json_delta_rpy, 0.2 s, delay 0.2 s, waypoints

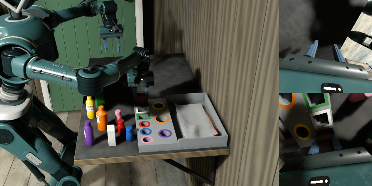R 516 -143 879, 0 1 -100, -100 2 0, 38. L 407 128 1005, 0 0 -100, -100 -4 0, 49. Base. Camera 405 -1355 1608, 7 86 -50, 99 -10 -3

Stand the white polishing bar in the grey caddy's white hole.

{"right": {"rotation": {"roll": -0.1, "pitch": -0.4, "yaw": -0.6}, "grip": 0.44}, "left": {"position": {"x": 0.3, "y": -0.2, "z": -0.2}, "rotation": {"roll": -0.1, "pitch": -0.8, "yaw": 0.4}}, "base": {"forward": 0.3, "left": -0.2, "turn_left": 0.0}}
